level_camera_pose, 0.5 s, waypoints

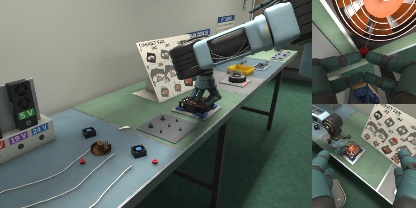R 426 75 1090, -80 60 4, -1 -9 100, 112, tips 19 -66 131, 19 66 131, -19 66 131, -19 -66 131. L 200 411 927, 5 99 -12, 91 0 42, 5, tips 19 10 108, 19 -11 109, -19 -6 107, -19 6 107. Base. Camera 462, 0 39 92, 100 0 0
R607519522420560504499491600112t500500500i500500500m500500500r500500500 L550603482505599488591500542005t500500500i500500500m500500500r500500500 B500500500

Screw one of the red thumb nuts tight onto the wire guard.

L544603483489599491563500422000t500495496i500509494m500506496r500495496
